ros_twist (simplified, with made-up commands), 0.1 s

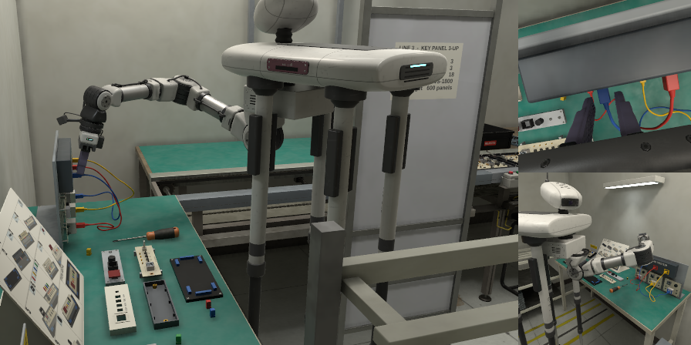R 575 460 219, 13 25 -96, 88 -48 -1, 28. Base. Camera -837 1259 677, 63 -72 -28, -75 -66 3

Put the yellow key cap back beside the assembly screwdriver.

twist: {linear: {x: -0.114, y: -0.024, z: 0.057}, angular: {x: 0.00, y: 0.00, z: -0.12}}
gripper: {position: 0.024}
cmd_vel: {linear: {x: 0.000, y: 0.000}, angular: {z: 0.00}}
